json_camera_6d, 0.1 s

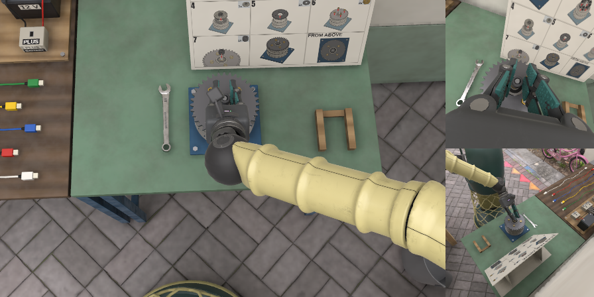R 4 -113 1013, -3 -57 82, 100 -4 1, 22. Camera 1115, 0 -26 -97
{"arm": {"position": [0.004, -0.113, 1.013], "rotation": [-0.025, -0.819, -0.574, 0.999, -0.040, 0.014], "gripper": 0.022}}

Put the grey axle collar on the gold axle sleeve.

{"arm": {"position": [0.005, -0.110, 1.025], "rotation": [-0.025, -0.819, -0.573, 0.999, -0.040, 0.014], "gripper": 0.000}}
